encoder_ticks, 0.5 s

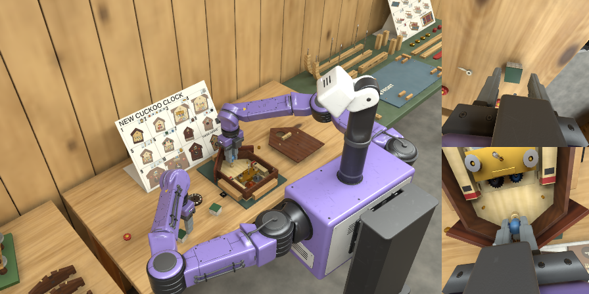R joints 103 -1 64 54 89 92 16, 589 21 914, 0 0 -100, -12 99 0, 18. L joints 90 84 86 121 -58 -106 5, 412 352 909, 0 0 -100, -92 -40 0, 49. Torso joints 721. Base. Camera -460 726 2031, 65 -41 -64, -57 -82 -5
3215,2033,2774,2666,3060,3089,2225,18,3077,3005,3029,3430,1386,847,2100,49,721,0,0,2048

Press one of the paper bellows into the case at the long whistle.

3191,2026,2768,2651,3057,3077,2224,0,3056,3001,3006,3417,1341,896,2079,29,721,0,0,2048
